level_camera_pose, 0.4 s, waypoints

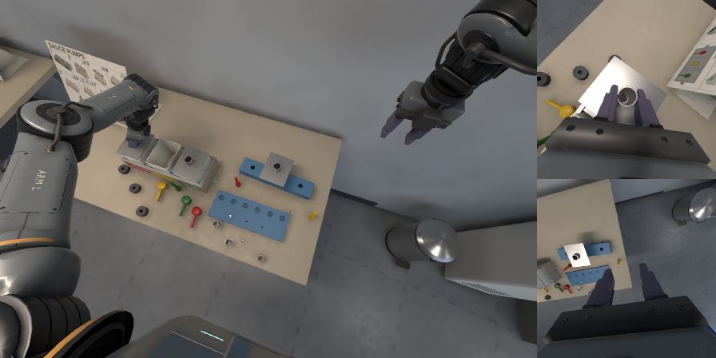R 304 408 273, 0 100 0, 94 0 -34, 46. L -543 707 440, -59 81 -7, -13 0 99, 31. Base. Head 19 69. Camera 867, 0 93 36, 100 0 0
R576602318500600500594500466046 L364677360441581493487500599031 B500500500 E500500

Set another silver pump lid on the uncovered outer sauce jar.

L364678360442581493487500599022 E500499
